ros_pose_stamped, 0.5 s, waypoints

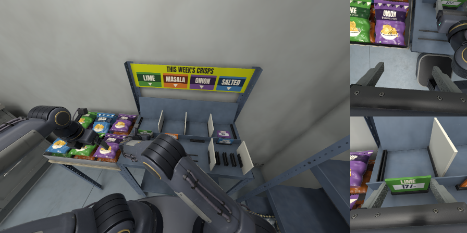R 500 260 923, 82 0 -57, 0 -100 1, 89. L 295 401 1078, 17 0 -99, -1 -100 0, 102. Base. Camera 53 12 1542, 71 7 -70, 10 -99 0
right_pose: {position: {x: 0.5001, y: 0.2596, z: 0.9226}, orientation: {x: 0.887, y: 0.001, z: 0.462, w: 0.002}}
right_gripper: {position: 0.0890}
left_pose: {position: {x: 0.2951, y: 0.4007, z: 1.0782}, orientation: {x: -0.996, y: 0.003, z: -0.085, w: 0.001}}
left_gripper: {position: 0.1019}
base: {forward: 0.0000, left: 0.0000, turn_left: 0.000}

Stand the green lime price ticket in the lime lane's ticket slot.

right_pose: {position: {x: 0.5025, y: 0.2594, z: 0.9187}, orientation: {x: 0.886, y: 0.000, z: 0.464, w: 0.003}}
right_gripper: {position: 0.0725}
left_pose: {position: {x: 0.2950, y: 0.4009, z: 1.0780}, orientation: {x: -0.996, y: 0.003, z: -0.085, w: 0.000}}
